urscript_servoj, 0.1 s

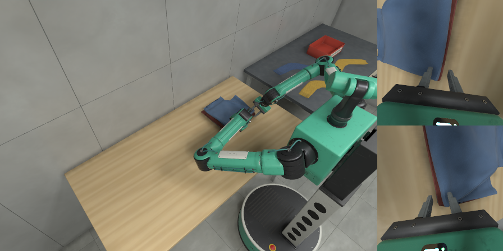R joints 86 46 -110 119 -124 59 -7, 540 -153 67, 35 16 -92, 93 2 36, 39. L joints 63 31 -83 115 -134 80 -8, 536 45 65, 36 -16 -92, -93 -2 -37, 40. Torso joints 645. Base. Camera -88 921 1287, 51 -41 -76, -63 -77 -1
servoj([1.5076, 0.7947, -1.9155, 2.0842, -2.1720, 1.0327, -0.1291]) # right
rq_move(165) # right
servoj([1.1031, 0.5481, -1.4526, 2.0092, -2.3377, 1.4041, -0.1375]) # left
rq_move(163) # left
set_torso([0.645])
set_base([0.000, 0.000, 0.0000])

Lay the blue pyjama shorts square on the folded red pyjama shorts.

servoj([1.5053, 0.8041, -1.9148, 2.1167, -2.1777, 1.0516, -0.1117]) # right
servoj([1.0993, 0.5484, -1.4548, 2.0392, -2.3338, 1.4287, -0.1159]) # left
rq_move(164) # left
set_base([0.000, 0.000, -0.0002])
